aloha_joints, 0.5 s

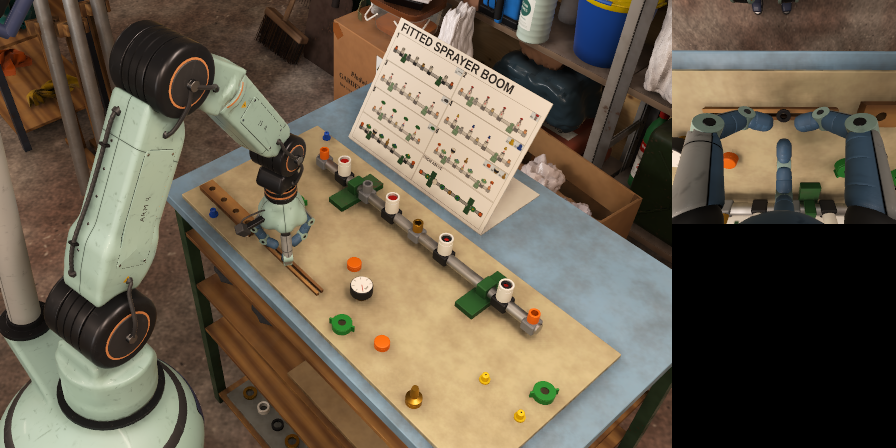R joints -12 16 125 -3 31 -45, 364 82 46, 0 0 -100, 50 86 0, 27, tips 0 -22 133, 18 11 132, -19 11 133. Torso joints 280. Base. Camera -193 -727 1104, 46 54 -71, 76 -65 0
[-0.214, 0.284, 2.183, -0.057, 0.543, -0.783, 0.19, 0.000, -0.022, 0.133, 0.018, 0.011, 0.132, -0.019, 0.011, 0.133, 0.280, 0.000, 0.000, 0.000]

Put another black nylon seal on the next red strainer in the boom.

[-0.213, 0.331, 2.191, -0.061, 0.489, -0.781, 0.18, 0.000, -0.019, 0.133, 0.017, 0.010, 0.132, -0.017, 0.010, 0.133, 0.280, 0.000, 0.000, 0.000]
